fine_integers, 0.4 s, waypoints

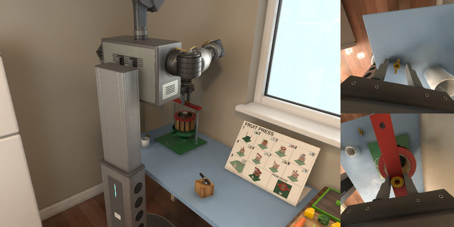R 492 31 1041, 0 -1 -100, 98 -20 0, 34. L 177 253 774, 0 0 -100, 85 -52 0, 45. Base. Camera -875 -874 1667, 73 55 -40, 61 -80 1
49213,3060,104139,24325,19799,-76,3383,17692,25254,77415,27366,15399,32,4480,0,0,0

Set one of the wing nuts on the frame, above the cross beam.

49208,3081,104283,24323,19797,-71,0,17689,25294,77433,27353,15402,48,716,12,0,1
